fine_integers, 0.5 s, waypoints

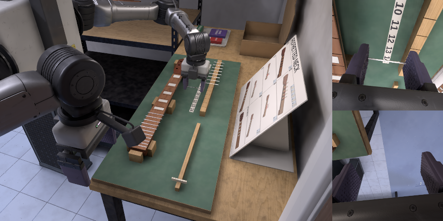R 380 -300 274, 0 0 -100, 0 -100 0, 94. L 462 263 92, 0 0 -100, 100 -2 0, 54. Base. Camera 606 -572 638, -23 75 -62, 96 29 -1
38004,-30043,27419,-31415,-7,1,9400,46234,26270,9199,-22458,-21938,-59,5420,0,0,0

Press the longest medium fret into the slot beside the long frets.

38017,-30050,27432,-31412,-7,-3,9400,39625,16368,9115,-22458,-21917,-4,4320,-2,-15,0
